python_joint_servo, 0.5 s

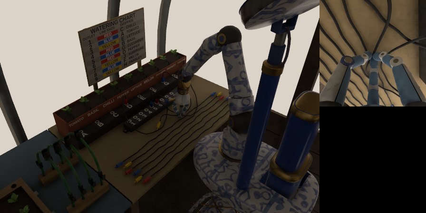R joints 33 28 25 123 -17 30 54, 444 -65 29, 6 4 -100, 64 -77 0, 1, tips 0 -10 148, 7 5 147, -4 6 147. Torso joints 489. Base. Camera -322 887 1037, 55 -57 -62, -73 -68 -1
arm.servo_j([0.581, 0.485, 0.438, 2.150, -0.296, 0.519, 0.938])
arm.gripper.move(0.001)
arm.move_thumb(0.000, -0.010, 0.148)
arm.move_index(0.007, 0.005, 0.147)
arm.move_middle(-0.004, 0.006, 0.147)
torso.move(0.489)
base.move(0.000, 0.000, 0.000)

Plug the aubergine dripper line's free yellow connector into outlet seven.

arm.servo_j([0.581, 0.490, 0.434, 2.148, -0.302, 0.520, 0.933])
arm.gripper.move(0.000)
arm.move_thumb(0.000, 0.004, 0.140)
arm.move_index(-0.007, -0.004, 0.138)
arm.move_middle(0.009, -0.005, 0.137)
